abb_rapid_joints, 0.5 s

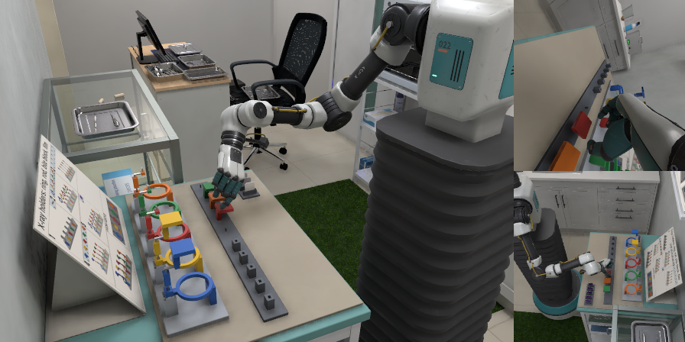R joints 6 33 103 64 -68 -85, 490 -307 80, 53 -8 -85, 18 98 2, 28, tips 15 17 124, 15 77 125, 6 44 74, -10 40 66, -21 39 59. Torso joints 448. Base. Camera 916 563 686, -46 -75 -48, -85 53 -1
MoveAbsJ [6.0,33.3,102.9,64.2,-68.0,-84.8], vmax, fine, tool0;
g_MoveTo 28.5;
Set_thumb [14.9,16.7,124.1];
Set_index [14.8,76.7,125.3];
Set_middle [6.4,43.7,74.2];
Set_ring [-9.7,40.0,65.8];
Set_little [-21.4,39.0,59.4];
Set_torso [448.3];
Set_base [0.0,0.0,0.0];

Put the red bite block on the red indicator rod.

MoveAbsJ [4.8,31.8,100.3,64.2,-65.4,-89.4], vmax, fine, tool0;
g_MoveTo 28.7;
Set_thumb [15.0,16.8,124.2];
Set_index [14.7,76.7,125.3];
Set_middle [6.3,43.7,74.3];
Set_ring [-9.7,39.6,65.3];
Set_little [-21.3,38.9,59.5];
